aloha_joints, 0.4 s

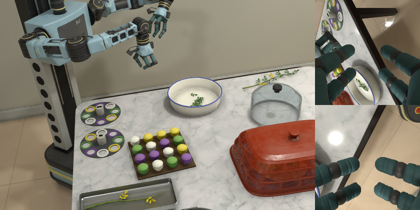R joints 95 1 -88 66 93 -94 -92, 500 54 882, 0 0 -100, -92 39 -1, 16, tips 19 -16 109, 19 16 109, -19 16 109, -19 -16 109. L joints 54 76 -37 102 126 -89 -62, 432 266 964, 0 -71 -71, 0 71 -71, 32, tips 18 24 131, 19 -24 131, -19 -24 131, -19 24 131. Torso joints 568. Base. Camera 1462 -1273 1786, -47 68 -57, 85 52 -9
[0.938, 1.327, -0.642, 1.789, 2.205, -1.553, -1.074, 0.29, 0.018, 0.024, 0.131, 0.019, -0.024, 0.131, -0.019, -0.024, 0.131, -0.019, 0.024, 0.131, 1.654, 0.015, -1.529, 1.148, 1.622, -1.642, -1.609, 0.14, 0.019, -0.016, 0.109, 0.019, 0.016, 0.109, -0.019, 0.016, 0.109, -0.019, -0.016, 0.109, 0.568, 0.000, 0.000, 0.000]

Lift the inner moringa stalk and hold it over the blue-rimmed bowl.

[0.935, 1.325, -0.644, 1.776, 2.205, -1.557, -1.084, 0.29, 0.018, 0.025, 0.131, 0.019, -0.024, 0.131, -0.019, -0.024, 0.131, -0.019, 0.024, 0.131, 1.653, 0.000, -1.531, 1.126, 1.621, -1.643, -1.616, 0.14, 0.019, -0.016, 0.109, 0.019, 0.016, 0.109, -0.019, 0.016, 0.109, -0.019, -0.016, 0.109, 0.568, 0.014, 0.017, -0.013]
